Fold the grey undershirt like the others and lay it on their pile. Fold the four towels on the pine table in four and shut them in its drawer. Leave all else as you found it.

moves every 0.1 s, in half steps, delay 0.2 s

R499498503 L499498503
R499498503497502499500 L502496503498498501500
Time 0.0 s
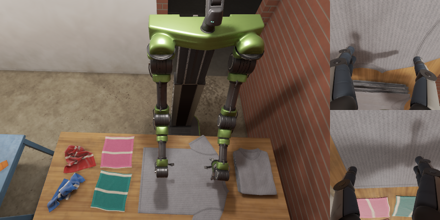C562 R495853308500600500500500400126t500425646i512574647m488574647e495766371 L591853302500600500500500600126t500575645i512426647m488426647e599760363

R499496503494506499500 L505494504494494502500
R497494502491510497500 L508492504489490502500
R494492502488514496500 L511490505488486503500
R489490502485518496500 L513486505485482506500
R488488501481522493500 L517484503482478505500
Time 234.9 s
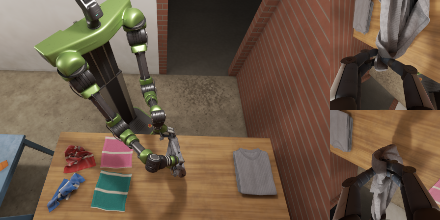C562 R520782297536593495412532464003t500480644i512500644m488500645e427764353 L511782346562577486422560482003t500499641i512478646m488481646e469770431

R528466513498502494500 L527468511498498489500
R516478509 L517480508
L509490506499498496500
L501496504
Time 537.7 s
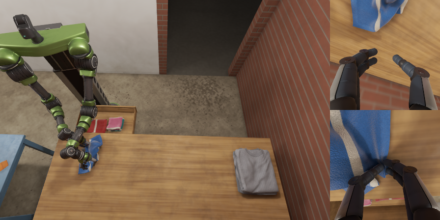C562 R327873356500600491400500503002t500488646i512505648m488508648e262827434 L359841307500595469595510531034t500526646i512475646m488475647e354802403

R502504503t500529483i500477487m500476486
hold
R499502503t500527485i500479488
hold
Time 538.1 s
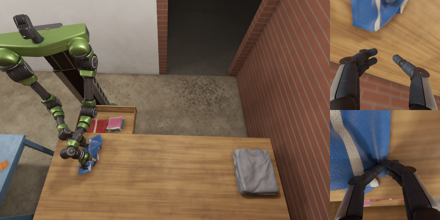C562 R327874356500600491400500503000t500489645i512503647m488505647e262827434 L359841307500595469595510531034t500526646i512475646m488475647e354802403

R499504503
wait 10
R499502506 L492502503502500499500
R497498509498498501500 L481506503503502498500
R495492513497498499500 L467514505508506497500
R492488517496496501500 L457518508508508497500
R492488520494496499500 L451522509511510498500
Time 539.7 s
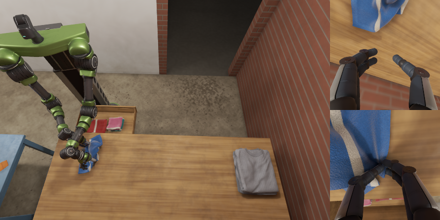C562 R327874357500600491400500503000t500490645i512503647m488505647e262827434 L358841307501595470595509531034t500526646i512475646m488475647e353802403

R491492523494494499500 L446522510509510496500
R492494524494494499500 L447524511509510496500
R491498526496494501500 L449526513508512497500
R492498527496496501500 L450528515509512499500
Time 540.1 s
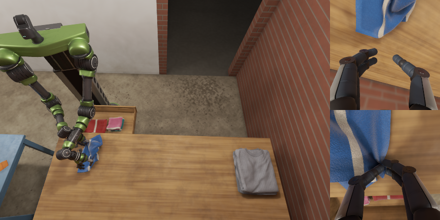C562 R326872360500599488400500500000t500490645i512503647m488505647e260828438 L350845308501597475596506526034t500526646i512475646m488475647e349800402

R492500527496496501500 L450528515509512499500
R491500530496496501500 L451530516509512499500
R490500528494496499500 L451530516508512497500
R490498531494496499500 L452530518508512497500
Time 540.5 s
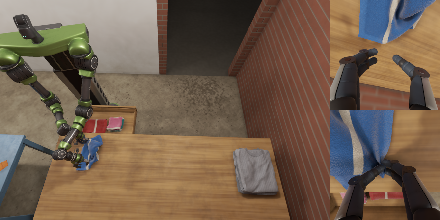C562 R324872364500599485400500497000t500490645i512503647m488505647e257828442 L341850310501598481598503520034t500526646i512475646m488475647e345799402

R490498531494494499500 L455528519508512497500
R492498527 L462524519508510497500
R495500521 L471518515506508498500
R497500514498498501500 L482510510
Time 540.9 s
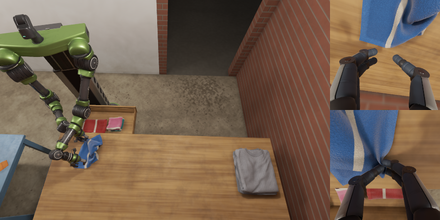C562 R322872369501598482400500494000t500490645i512503647m488504647e254828447 L333855313502599485599500513034t500526646i512475646m488475647e341798401

hold
L499500503
hold
hold
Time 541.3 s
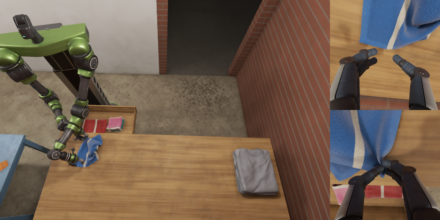C562 R321872371501598481400500493000t500490645i512503647m488504647e252828449 L329858315502599488600499510034t500526646i512475646m488475647e339797401

hold
hold
L502498503
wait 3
R500498500499502496500 L492500506501504502500
R498498501497504492500 L481504508502508503500
R498498501497508488500 L469512511504512502500
R499498503495510486500 L462518511504516502500
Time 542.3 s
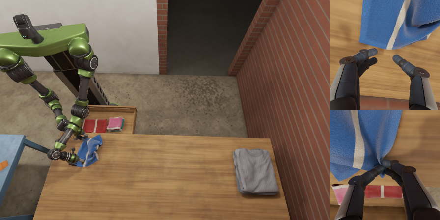C562 R321872371502598481400500493000t500490645i512503647m488504647e252828449 L329858315502599488600499509034t500526646i512475646m488475647e339797402

R499496503496510483500 L457524512505518504500
R499496503496510483500 L458528514505518504500
R497496502495512486500 L462532511503518505500
R499498503495512489500 L465534512504518502500
